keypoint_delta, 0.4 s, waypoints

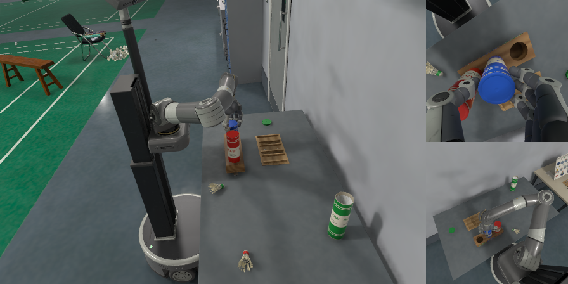R 24 908 1383, 1 100 3, 51 -3 86, 69, tips 0 -48 176, 30 33 178, 0 44 178, -30 31 178. Base. Camera 1133, -6 59 80, 100 9 0

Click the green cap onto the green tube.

R500500500487501478514499523t500488500i500524500m500513500r500526500
